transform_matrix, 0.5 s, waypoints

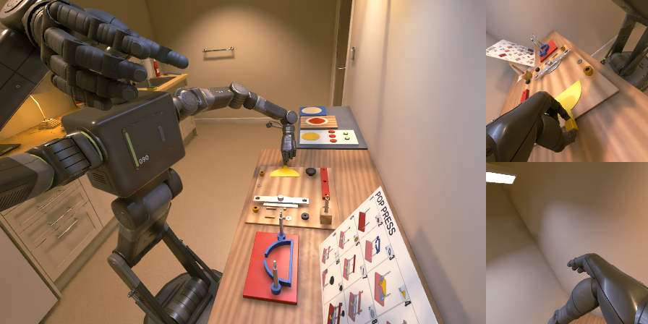R 490 -270 686, 85 35 -39, 45 -88 19, 96, tips 15 -12 123, 21 106 124, 4 106 125, -13 107 122, -28 104 102. L 268 612 33, 0 0 -100, -32 95 0, 8, tips 15 -30 124, 15 -61 126, 6 -44 68, -9 -40 60, -21 -40 54. Base. Camera 693 -460 716, -47 73 -50, 87 49 -10
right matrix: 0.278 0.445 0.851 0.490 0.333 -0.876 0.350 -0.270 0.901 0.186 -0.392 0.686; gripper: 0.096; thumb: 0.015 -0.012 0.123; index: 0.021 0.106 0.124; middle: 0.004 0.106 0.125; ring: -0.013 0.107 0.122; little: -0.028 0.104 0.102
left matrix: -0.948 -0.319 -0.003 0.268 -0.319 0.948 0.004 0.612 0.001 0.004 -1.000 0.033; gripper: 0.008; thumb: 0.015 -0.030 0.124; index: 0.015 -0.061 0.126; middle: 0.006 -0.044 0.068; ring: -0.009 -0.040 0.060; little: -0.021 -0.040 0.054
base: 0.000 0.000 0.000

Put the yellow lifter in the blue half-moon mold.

right matrix: 0.281 0.446 0.850 0.491 0.335 -0.876 0.348 -0.271 0.899 0.187 -0.395 0.685
left matrix: -0.948 -0.319 -0.003 0.268 -0.319 0.948 0.004 0.612 0.001 0.005 -1.000 0.047; gripper: 0.000; thumb: 0.017 -0.046 0.119; index: 0.018 -0.043 0.120; middle: 0.006 -0.044 0.063; ring: -0.010 -0.042 0.056; little: -0.021 -0.041 0.051
